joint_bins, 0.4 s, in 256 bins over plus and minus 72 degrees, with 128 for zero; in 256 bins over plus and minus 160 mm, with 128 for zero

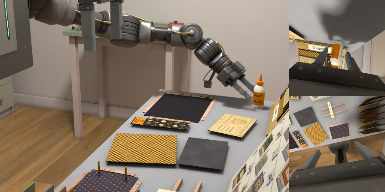R joints 152 -1 -134 105 -31 50 -162, 454 -47 334, 0 0 -100, 0 -100 0, 110. L joints 44 56 -34 56 -42 2 53, 694 584 46, 79 -20 -58, 24 97 0, 55. Torso joints 689. Base. Camera 798 -776 493, -32 89 -33, 94 34 0

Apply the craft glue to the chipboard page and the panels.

128 128 128 128 128 128 128 255 137 122 123 113 126 132 121 109 128 128 128 128
